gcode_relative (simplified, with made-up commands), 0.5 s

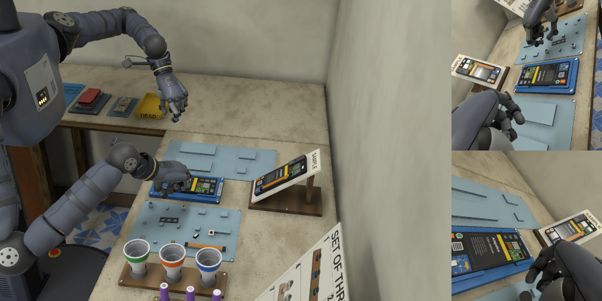R 483 -84 856, 15 13 -98, 74 65 19, 3, tips 17 33 106, 18 59 107, 6 43 73, -10 40 65, -21 39 59. L 404 187 922, 0 0 -100, -67 74 0, 23, tips 16 -20 107, 17 -73 108, 6 -43 74, -10 -40 66, -22 -39 59. Base. Camera 714 -1049 1644, -9 83 -55, 99 13 3

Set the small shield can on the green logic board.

T1 G91 G1 X-46.2 Y-100.3 Z-9.8 A-5.9 B6.6 C-34.5 S4.3
T2 G91 G1 X0.0 Y0.0 Z0.0 A0.0 B0.0 C0.0 S23.0
